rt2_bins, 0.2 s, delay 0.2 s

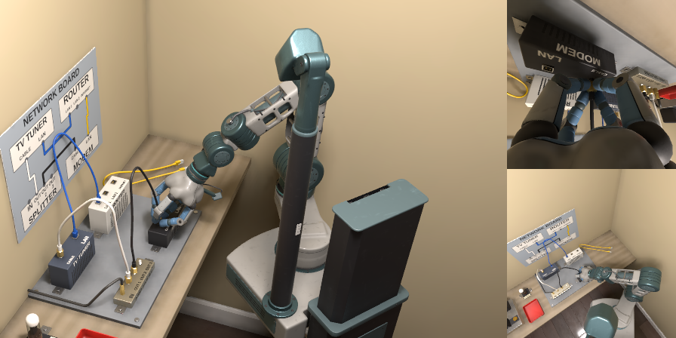R 318 299 89, 21 54 -81, -47 79 40, 12, tips 0 -16 157, 17 0 157, 0 15 156, -14 0 156. Base. Camera -909 912 1312, 64 -47 -61, -55 -83 7

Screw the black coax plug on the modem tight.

0 127 129 129 130 128 70 254 128 128 128 128 128 128 128 128 128 128 128 128 128 128 128
